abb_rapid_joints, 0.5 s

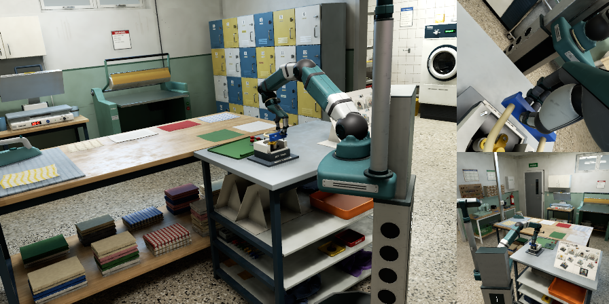R joints 36 48 65 105 168, 462 -306 150, 5 11 -99, -89 45 0, 6, tips 15 37 124, 23 59 125, 6 58 125. Torso joints 641. Base. Camera -216 1397 624, 48 -83 -29, -87 -48 -8
MoveAbsJ [36.4,48.4,64.6,104.8,168.3], vmax, fine, tool0;
g_MoveTo 6.2;
Set_thumb [14.9,37.2,123.8];
Set_index [23.0,58.8,124.6];
Set_middle [6.4,58.0,124.9];
Set_torso [641.3];
Set_base [0.0,0.0,0.0];

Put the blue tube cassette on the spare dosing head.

MoveAbsJ [36.7,49.5,65.3,102.5,166.3], vmax, fine, tool0;
g_MoveTo 0.0;
Set_thumb [16.1,60.2,113.9];
Set_index [21.4,47.9,120.6];
Set_middle [5.5,46.6,119.1];
Set_base [0.2,0.0,0.0];
